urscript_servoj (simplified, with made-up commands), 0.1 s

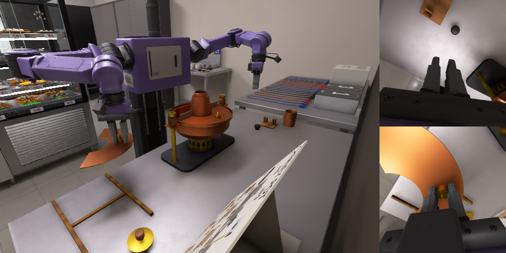R joints 136 89 42 123 -57 -106 -80, 399 -373 163, 0 0 -100, 53 84 0, 21. L joints 146 73 37 118 71 103 32, 431 340 222, 1 0 -100, 46 -89 0, 14. Torso joints 726. Base. Camera 970 -562 455, -70 59 -41, 65 76 -2
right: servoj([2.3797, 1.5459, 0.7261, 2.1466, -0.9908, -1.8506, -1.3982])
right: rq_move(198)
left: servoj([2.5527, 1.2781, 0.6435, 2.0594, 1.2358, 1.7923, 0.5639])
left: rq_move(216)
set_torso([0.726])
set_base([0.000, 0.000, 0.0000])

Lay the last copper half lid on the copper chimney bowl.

right: servoj([2.4152, 1.4884, 0.7612, 2.2099, -0.8967, -1.8928, -1.4938])
right: rq_move(255)
left: servoj([2.5534, 1.2800, 0.6428, 2.0596, 1.2350, 1.7926, 0.5630])
set_base([0.000, 0.000, -0.0001])
